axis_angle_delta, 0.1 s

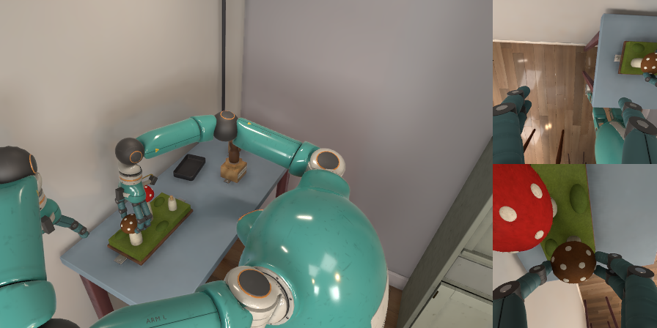R 487 99 124, 2 16 -99, -99 15 0, 59, tips 0 -41 145, 12 36 146, -12 35 147. L 432 349 280, 1 0 -100, 0 -100 0, 126, tips 0 75 145, 12 -74 147, -12 -74 147. Base. Camera -100 548 865, 36 -71 -61, -88 -48 5

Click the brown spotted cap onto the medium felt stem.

right position: 0.0 0.0 -1.2; gripper: 4.5; thumb: 0.0 2.7 -0.6; index: 0.0 -2.1 -0.4; middle: 0.0 -2.1 -0.4
left position: 0.0 0.0 0.0
base: 0.0 0.0 0.0
